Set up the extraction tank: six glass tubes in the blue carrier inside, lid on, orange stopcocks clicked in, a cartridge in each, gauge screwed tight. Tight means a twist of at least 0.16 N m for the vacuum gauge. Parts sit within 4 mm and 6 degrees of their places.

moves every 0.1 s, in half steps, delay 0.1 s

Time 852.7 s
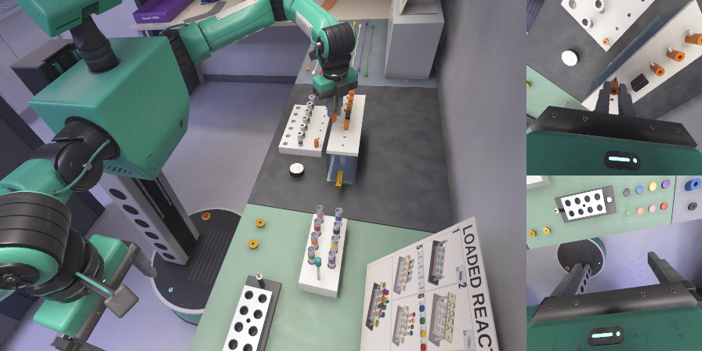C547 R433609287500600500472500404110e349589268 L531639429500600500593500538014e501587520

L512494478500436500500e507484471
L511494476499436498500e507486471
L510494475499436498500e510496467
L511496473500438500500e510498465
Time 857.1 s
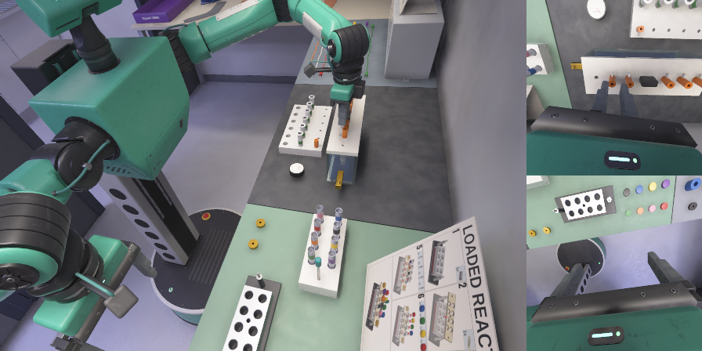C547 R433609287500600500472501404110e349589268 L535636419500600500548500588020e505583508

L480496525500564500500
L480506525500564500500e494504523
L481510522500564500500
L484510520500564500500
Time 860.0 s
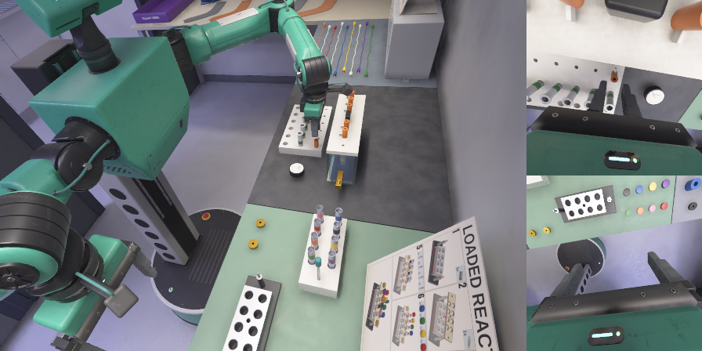C547 R433609287500600500472501404110e349589268 L518663440500600500471500404026e497601532

L500528500
L501538502
L499542503
L497536502
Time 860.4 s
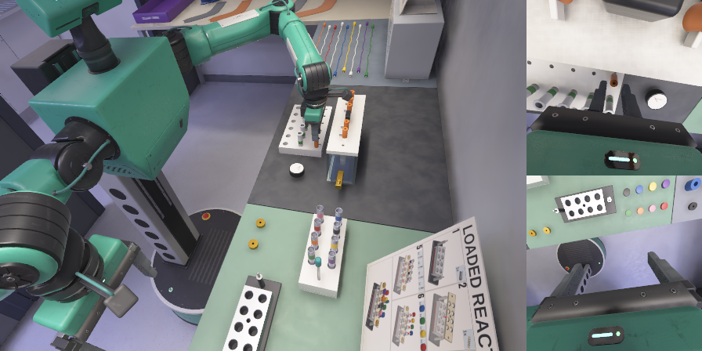C547 R433609287500600500472501404110e349589268 L518670440500600500471500404026e497605531

L498522501499500498474
L498510501
L497502502500500500500
hold
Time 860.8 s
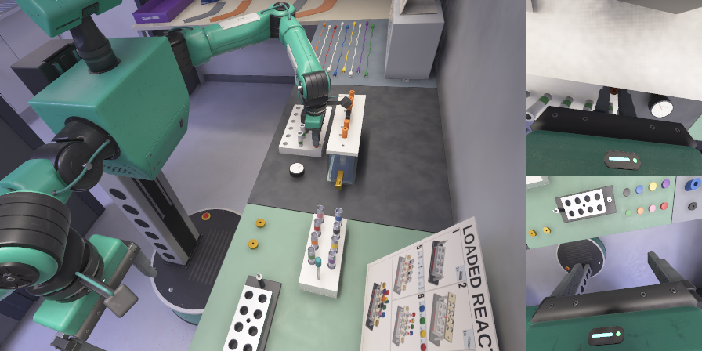C547 R433609287500600500472501404110e349589268 L518674440500600499471500404014e497606531

L499500503
L499486503
L499468503e502480496
L497436502
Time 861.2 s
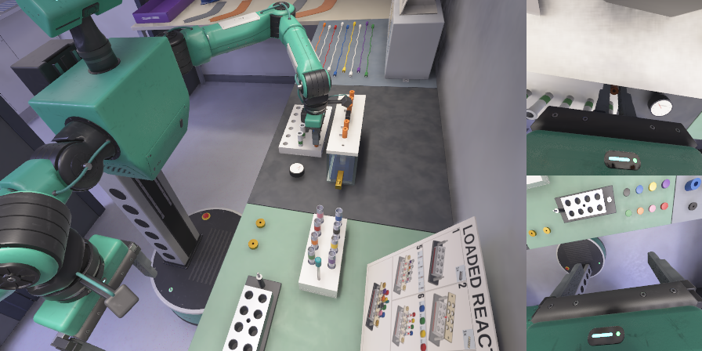C547 R433609287500600500472501404110e349589268 L518672440500600499471500404014e497606531

L498412501500498500500
L501412497500488500500
L503422493500474500500
L505442489500456500500
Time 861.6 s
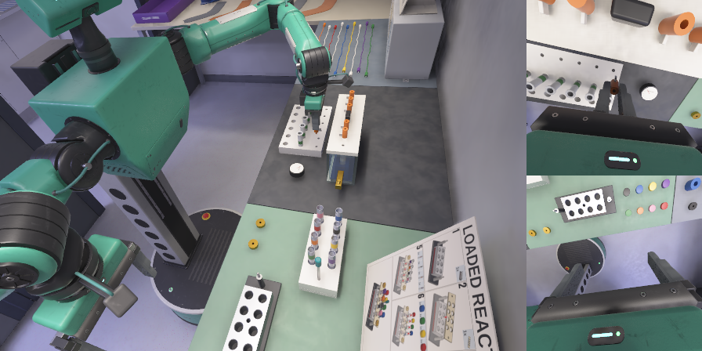C547 R433609287500600500472501404110e349589268 L518653439500600499481500402014e497597531

L507460488500442500500
L507472488500436500500e508482483
L507476486500436500500e508482480
L508480483500438500500e508484480
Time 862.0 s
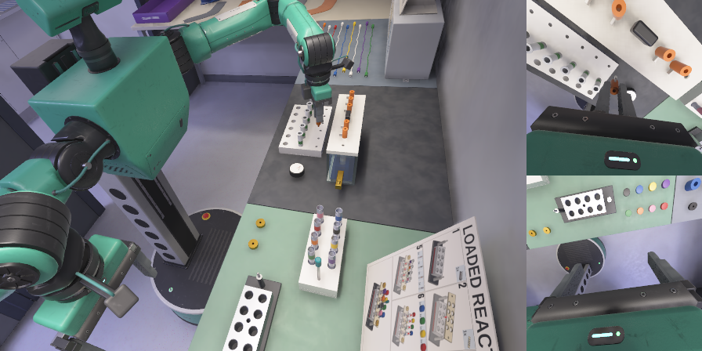C547 R433609287500600500472501404110e349589268 L520646437500600500522500402014e498594529

L508484483500436500500
L508484483500436500500
L508488483498436501500
L508490483499436498500
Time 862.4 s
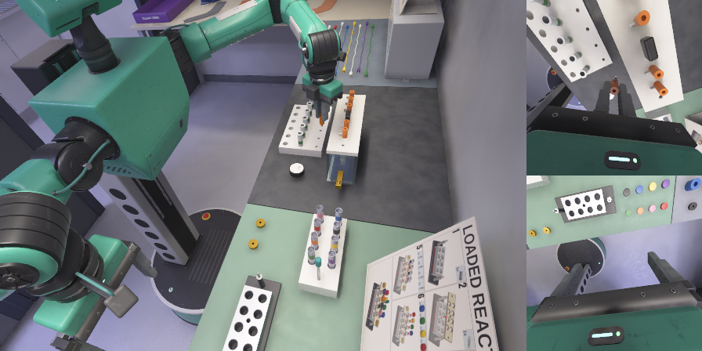C547 R433609287500600500472500404110e349589268 L522643432500600500565500424014e500591524

L508490483499436498500
L508492483500436500500
L510494482500436500500e508488476
L508494480500438500500
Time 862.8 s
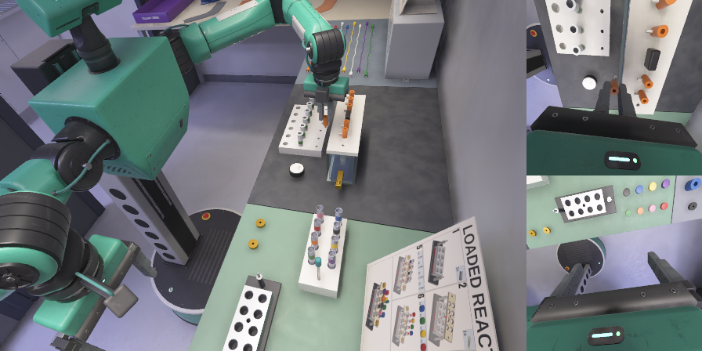C547 R433609287500600500472501404110e349589268 L525641427500600500596500471014e502588518

L510492482499436498500
L508494483499436498500
L510494482500436500500
L510494482500436500500
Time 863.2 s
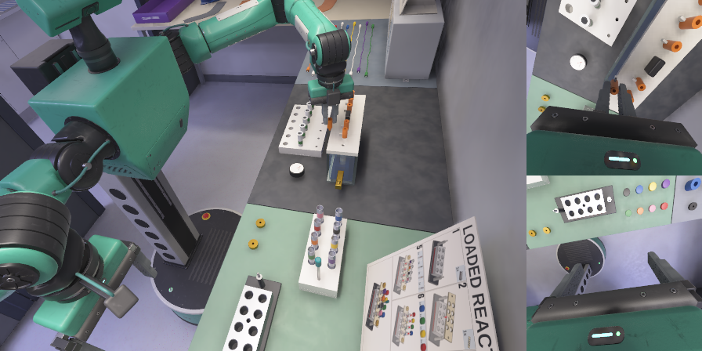C547 R433609287500600500472501404110e349589268 L527640423500600500599500514014e503587515

L508494480499436498500
L510494479499436498500e505488475
L510494479500436500500e505484471
L512494478500436500500e506492470
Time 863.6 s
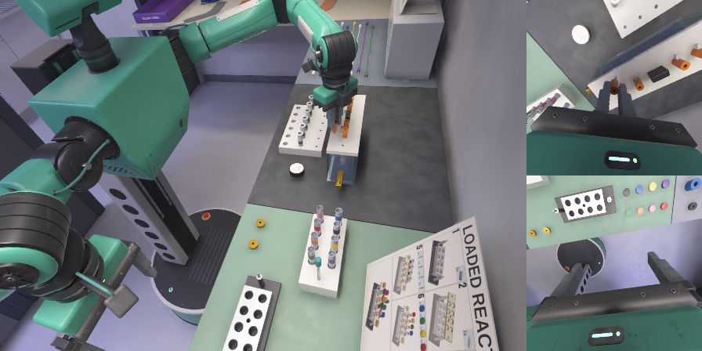C547 R433609287500600500472500404110e349589268 L529639417500600500576500565014e505584508

L512494475500438500500e506496470
L514496474500438500500
L513498472499442498500
L510504479499460498500
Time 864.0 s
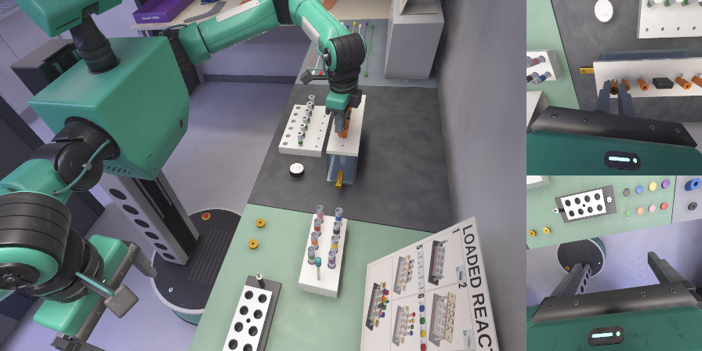C547 R433609287500600500472501404110e349589268 L532638412500600500543500590014e506583503

L506508487500478500500
L502506496500490500500
hold
L498498501
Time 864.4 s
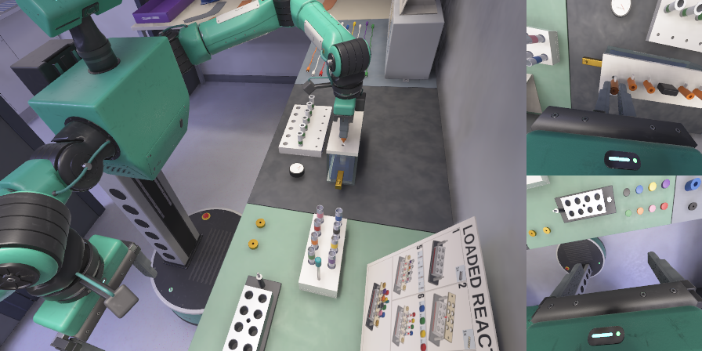C547 R433609287500600500472501404110e349589268 L534640409500600500529500596014e506584499

hold
L498500501
L498506504498500501500
L498512504
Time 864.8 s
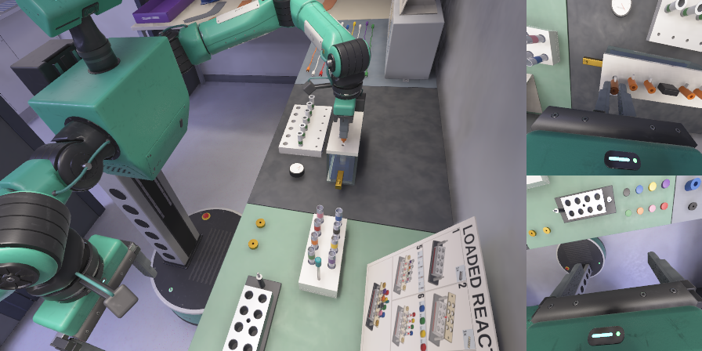C547 R433609287500600500472501404110e349589268 L534640408500600500529500596014e507584498

L497514502
L497514502
L497514502
L498512504
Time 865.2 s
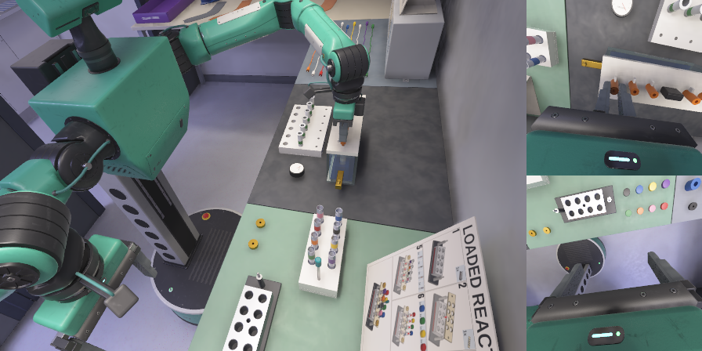C547 R433609287500600500472501404110e349589268 L533644408500600499529501596014e507586499

L497512502
L498512501
hold
hold
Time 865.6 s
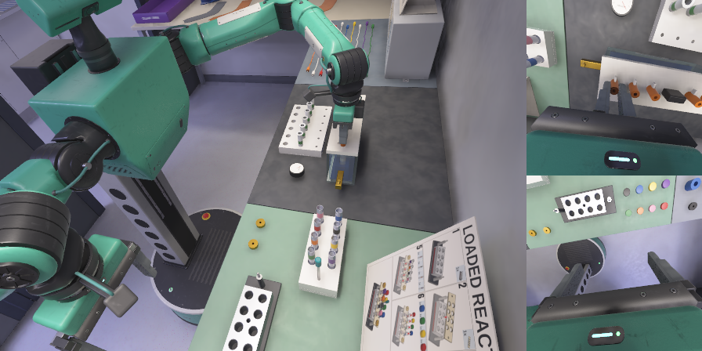C547 R433609287500600500472501404110e349589268 L534645409500600499529501596014e507587499

hold
L497504502
L497498502
hold
hold
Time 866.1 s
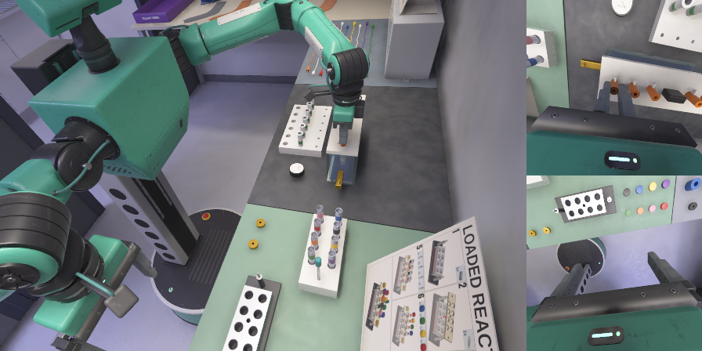C547 R433609287500600500472501404110e349589268 L534645409500600499529501596014e507587499

hold
L497498502500500500514
L497498502500500500506
hold
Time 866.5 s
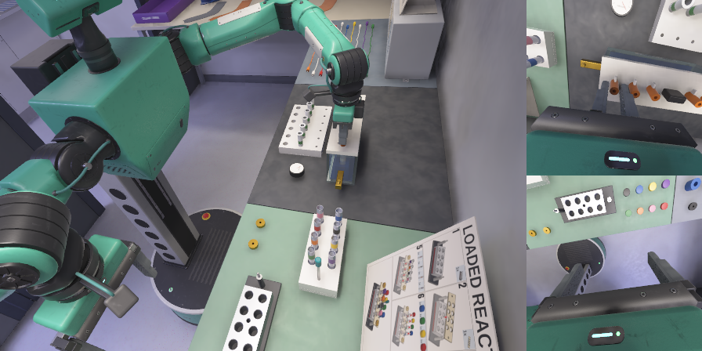C547 R433609287500600500472501404110e349589268 L533645409500600499529501596020e507587499

hold
L499498503
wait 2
L499480503
L497462507
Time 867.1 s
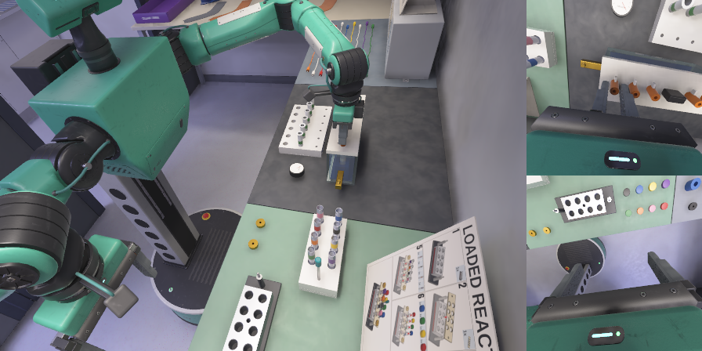C547 R433609287500600500472501404110e349589268 L533645409500600499529501596020e507586499

L495446525500510500500
L492440546500520500500
L487466575500532500500
L483500595500542500511
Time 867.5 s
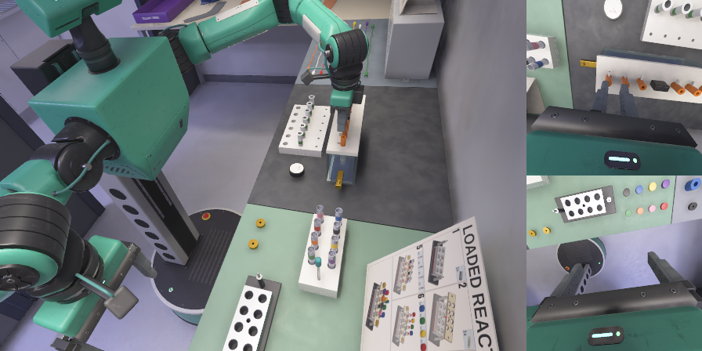C547 R433609287500600501472501404110e349589268 L533635413500600500536500593020e505582504

L483522605500548500500e474518591
L483530605500554500500e469518590
L482532603501558502500
L481532601501562502500
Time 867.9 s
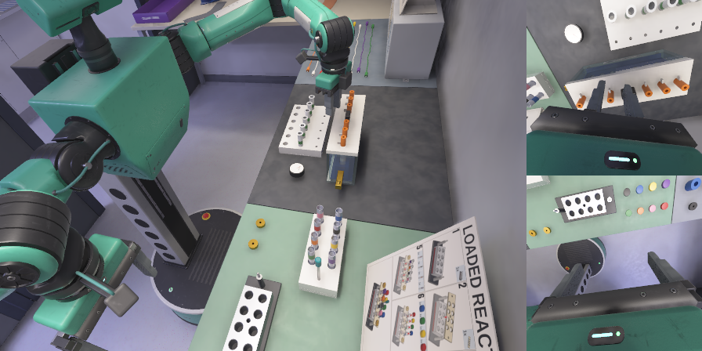C547 R433609287500600500472501404110e349589268 L529638435500600499567500574031e499585525

L482532603500562500500
L482532603500562500500
L482532603500562500500
L482532603500560500500
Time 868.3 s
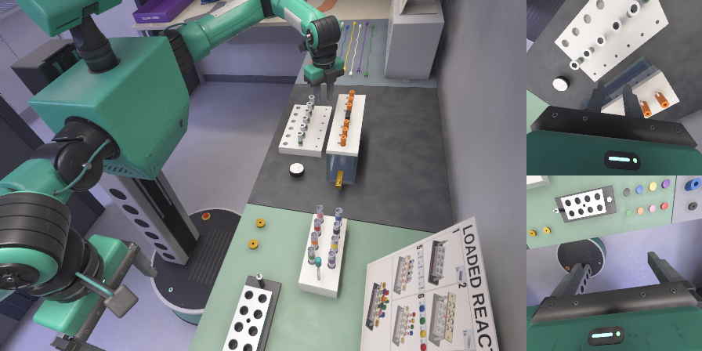C547 R433609287500600501472501404110e349589268 L525646461500600499596500529031e485593549

L482532603500556500500e434518570
L481534601501552502500e432514564
L483536598500546500500e432518557
L485538589500538500500e435520550
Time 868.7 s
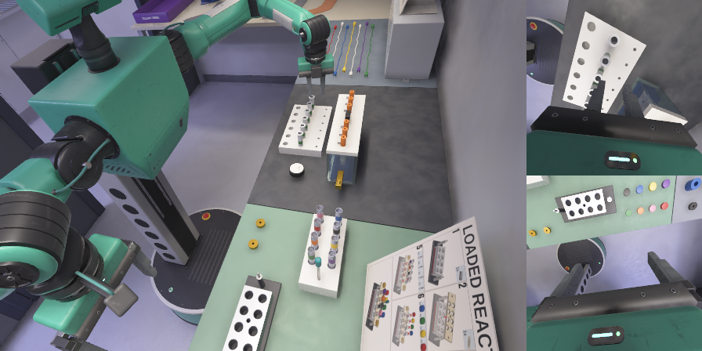C547 R433609287500600500472501404110e349589268 L522653481500600499600500492031e473596561

L488538561502524499500e458514530
L494532530502512499500e480506513
L498516511
L499502503
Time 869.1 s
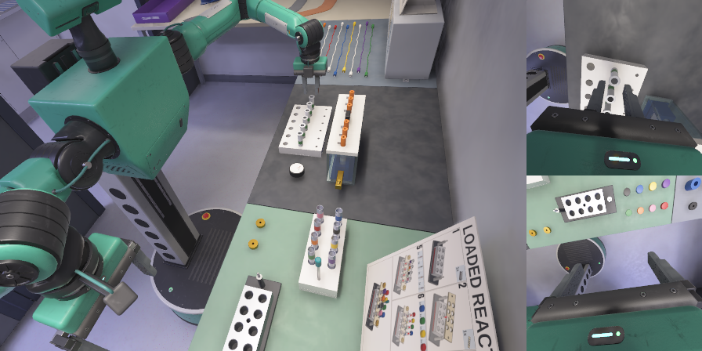C547 R433609287500600500472500404110e349589268 L520661495501600500596499472031e463599569

hold
hold
L498510501
L498520501
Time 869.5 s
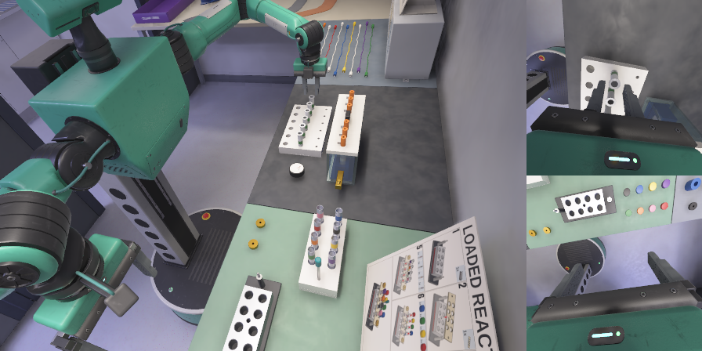C547 R433609287500600500472500404110e349589268 L520662495501600500596499472031e462599569

L497528499
L497532499
L498526501
L498516501
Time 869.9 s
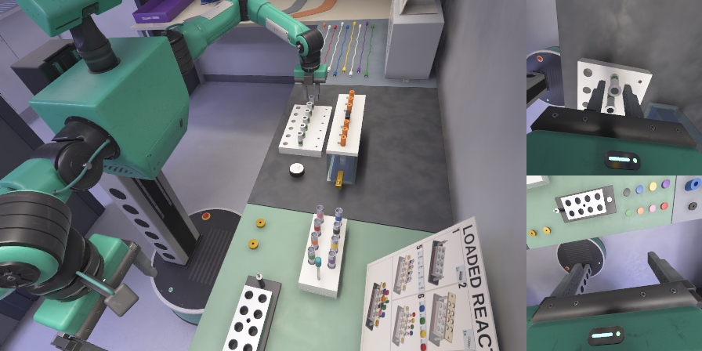C547 R433609287500600500472500404110e349589268 L520669495500600500596500472031e463601569

L498508501
hold
hold
L498498501500500500469
hold
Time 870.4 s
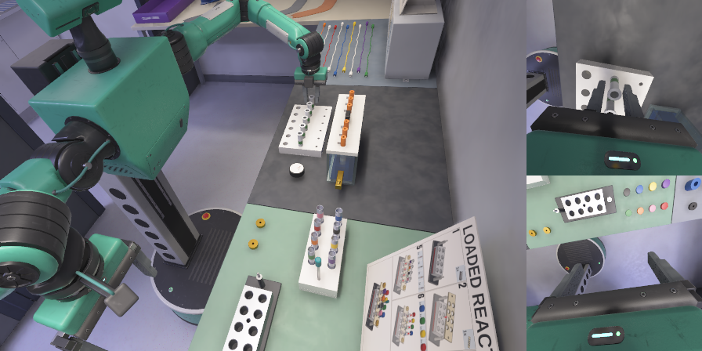C547 R433609287500600500472500404110e349589268 L520671495500600500596499472031e463601568

hold
hold
L497496499
L497484499
L500466500
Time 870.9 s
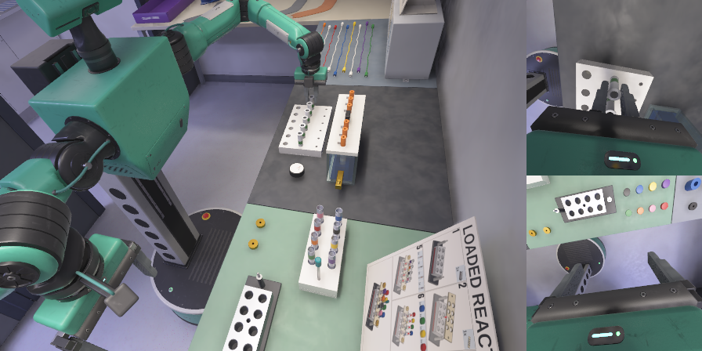C547 R433609287500600500472500404110e349589268 L520670495500600500596500472021e463601568

L502438499
L504414495
L512406482
L523410470e537472473
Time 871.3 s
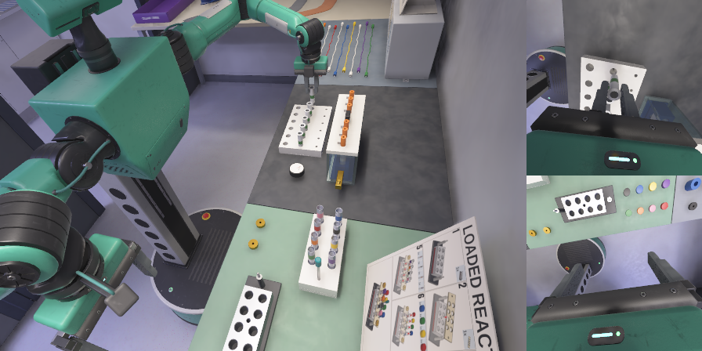C547 R433609287500600500472500404110e349589268 L521658494501600500596499472021e463599568

L539422457e551466461
L548432446e561468450
L553440439e567474439
L555442438e564474436
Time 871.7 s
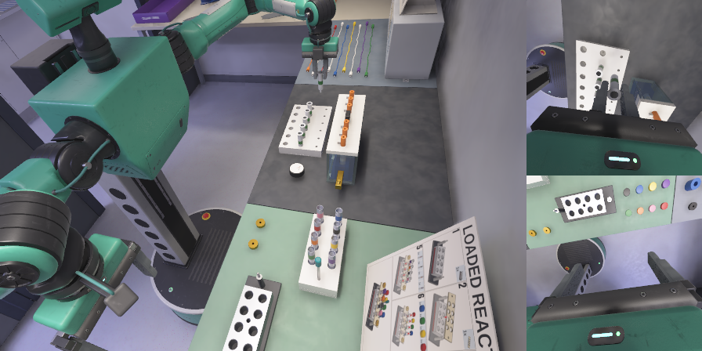C547 R433609287500600500472500404110e349589268 L530638483500600500596500472021e477591557

L555444438
L555446438
L551452440
L546464446
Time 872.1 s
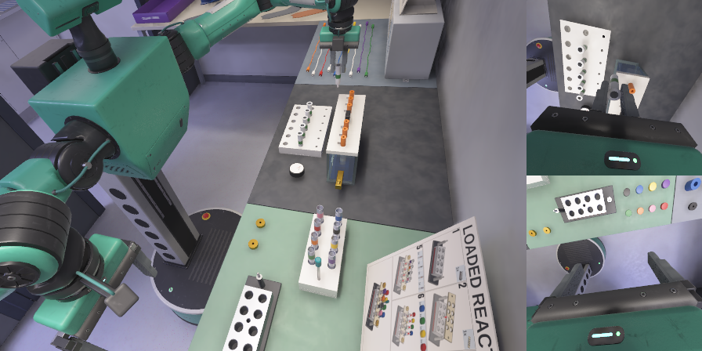C547 R433609287500600500472500404110e349589268 L543626469500600500596500472021e489585542

L532486465
L517504482
hold
L499502503
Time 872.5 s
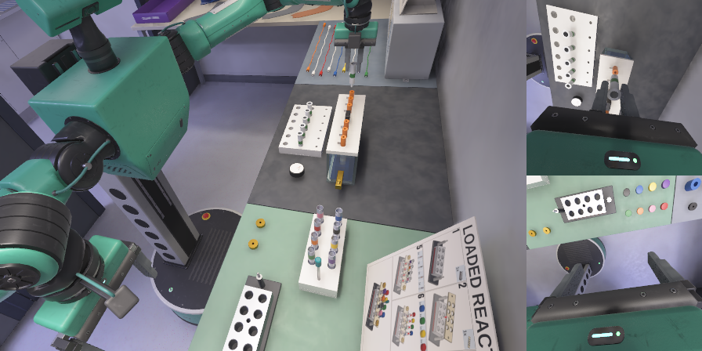C547 R433609287500600500472501404110e349589268 L549624461500600500596500472021e493584536

hold
hold
L498508501
L498516501
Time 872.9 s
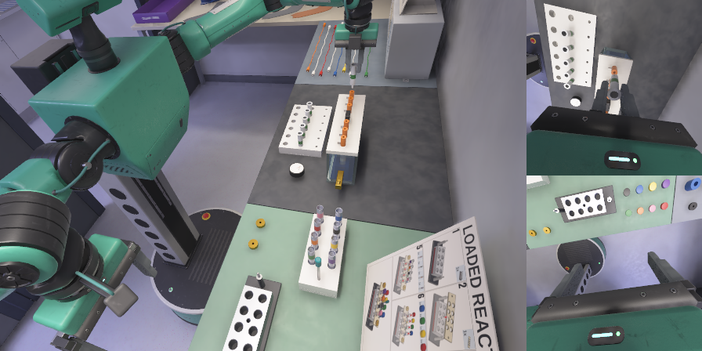C547 R433609287500600500472501404110e349589268 L549625461500600500596500472021e493585536

L498518501
L499516503
L499516503
L498516501
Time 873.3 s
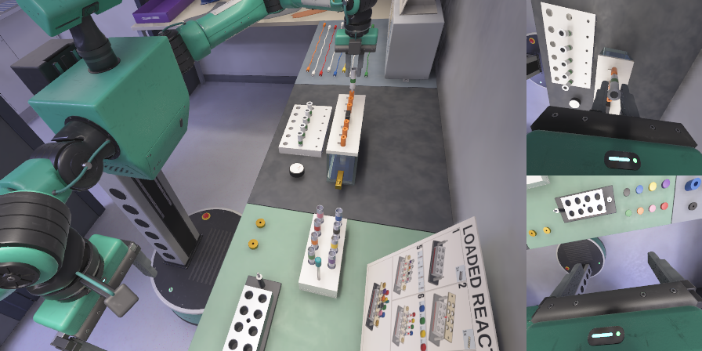C547 R433609287500600500472500404110e349589268 L549628461500600500596500472021e493586536

L498514501
L498512501
hold
hold
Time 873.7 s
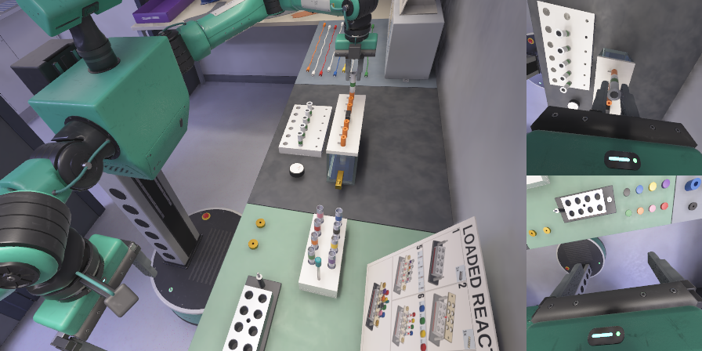C547 R433609287500600500472501404110e349589268 L550631461500600500596500472021e493587536

hold
hold
L497502502498500501515
L497502502498500501510
hold
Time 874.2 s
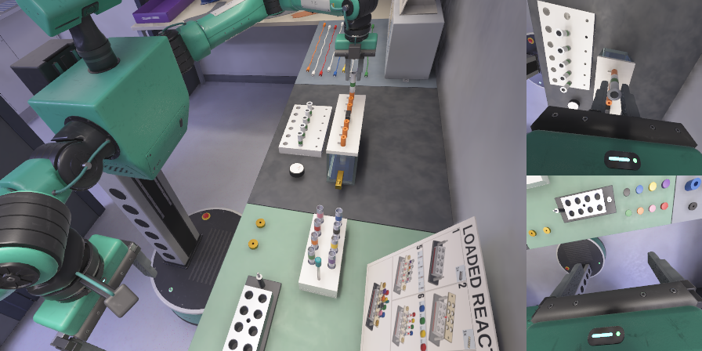C547 R433609287500600500472501404110e349589268 L549632461500600500596500472031e493588536

L498498501
L498494501
L498484501e501486494
L497468502
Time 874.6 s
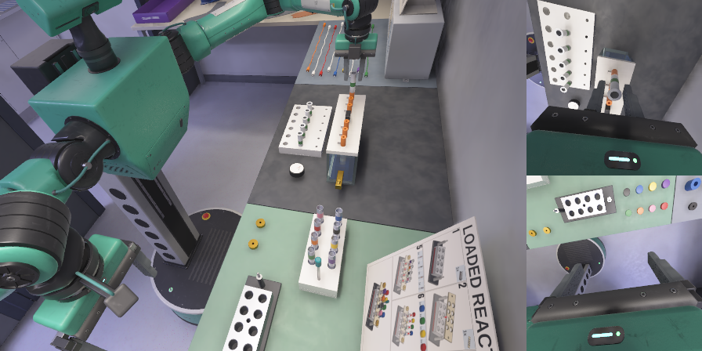C547 R433609287500600500472500404110e349589268 L549631461500600499596500472031e493587536

L495444503
L491432508
L481448515
L469480523
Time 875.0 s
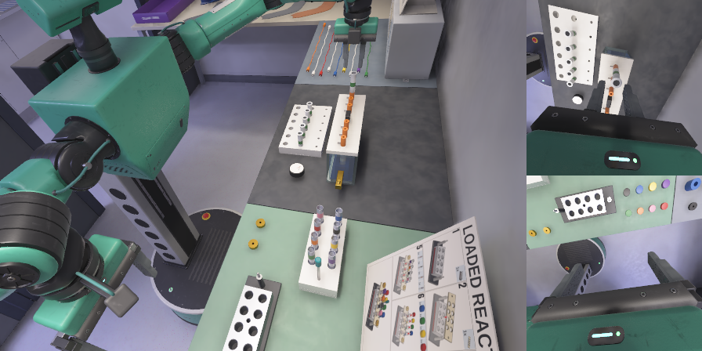C547 R433609287500600500472500404110e349589268 L548619462500600499596500472031e493582536

L456520531
L448552537
L447568540
L447570540
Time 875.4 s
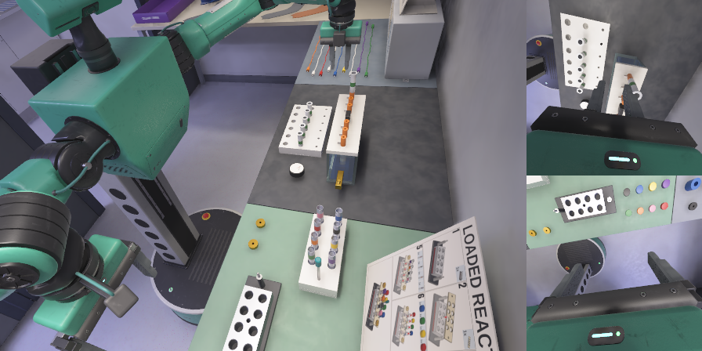C547 R433609287500600500472501404110e349589268 L539626469500600499596499472031e487585545

L446572538
L446572538e459526546
L446572538e458520542
L448572537
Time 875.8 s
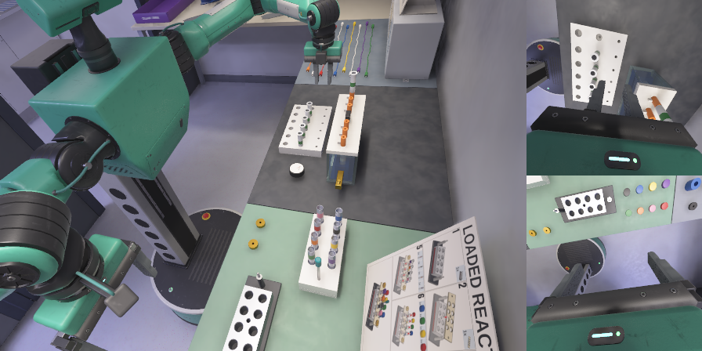C547 R433609287500600500472501404110e349589268 L527642478500600499596500472031e478592556

L453574534
L461570528
L475554517
L488536508
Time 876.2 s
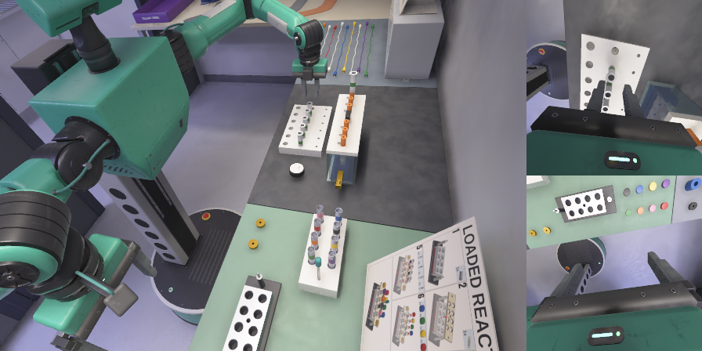C547 R433609287500600500472500404110e349589268 L518658484500600499596500472031e470598564

L495518503
hold
hold
hold
L498508501
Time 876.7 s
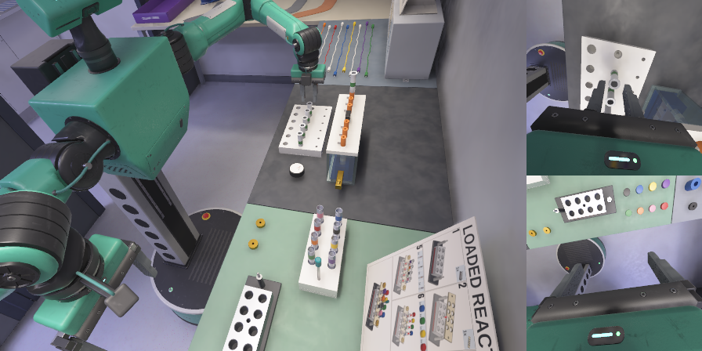C547 R433609287500600500472500404110e349589268 L517662485500600499596500472031e468599565

L498518501502500499500
L498528501
L497532499
L498526501
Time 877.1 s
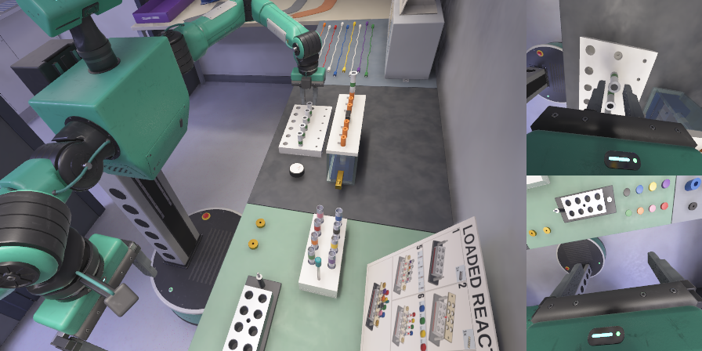C547 R433609287500600500472500404110e349589268 L517666485500600500596500472031e469600564

L498516501
L498506501
hold
hold
